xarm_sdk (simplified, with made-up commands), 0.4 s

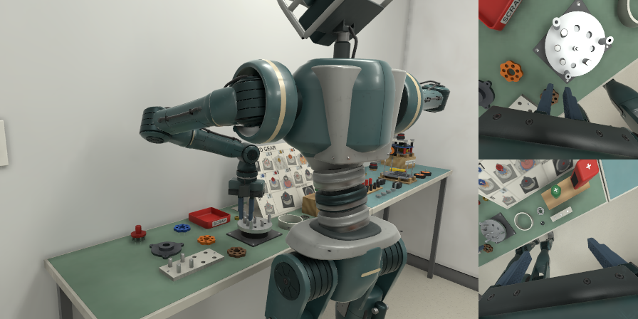R 337 -329 325, -1 0 -100, 1 -100 0, 110. L 320 78 98, 0 0 -100, -67 -74 0, 21. Base. Camera -599 629 503, 85 -48 -20, -49 -87 2
right.set_servo_cartesian([337.2, -329.0, 325.4, 179.8, 0.3, 0.5])
right.set_gripper_position(850)
left.set_servo_cartesian([320.1, 77.7, 97.9, 179.9, 0.1, -42.4])
left.set_gripper_position(159)
base.move(0.0, 0.0, 0.0)

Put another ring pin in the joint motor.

right.set_servo_cartesian([337.1, -329.1, 325.5, 179.8, 0.3, 0.5])
left.set_servo_cartesian([302.9, 176.4, 86.8, 180.0, 0.2, -44.4])
base.move(0.0, -0.1, 0.0)
